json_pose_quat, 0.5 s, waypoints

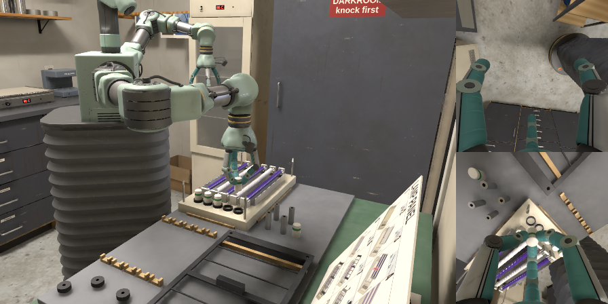R 378 -402 995, 1 -1 -100, -90 43 -1, 14, tips 0 -15 145, 13 8 145, -13 8 146. L 393 377 1142, 0 0 -100, 0 -100 0, 142, tips 0 82 147, 71 -41 147, -71 -41 147. Base. Camera 173 -1279 1359, 19 93 -30, 98 -19 2
{"right": {"position": [0.378, -0.402, 0.995], "rotation": [0.002, -0.534, 0.845, -0.005], "gripper": 0.014, "thumb": [0.000, -0.015, 0.145], "index": [0.013, 0.008, 0.145], "middle": [-0.013, 0.008, 0.146]}, "left": {"position": [0.393, 0.377, 1.142], "rotation": [0.000, 1.000, 0.000, -0.001], "gripper": 0.142, "thumb": [0.000, 0.082, 0.147], "index": [0.071, -0.041, 0.147], "middle": [-0.071, -0.041, 0.147]}, "base": [0.000, 0.000, 0.000]}

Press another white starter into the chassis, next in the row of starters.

{"right": {"position": [0.356, -0.377, 0.942], "rotation": [0.001, -0.534, 0.845, 0.001], "gripper": 0.000, "thumb": [0.000, 0.001, 0.137], "index": [-0.006, -0.004, 0.133], "middle": [0.007, -0.004, 0.133]}, "left": {"position": [0.394, 0.376, 1.141]}}
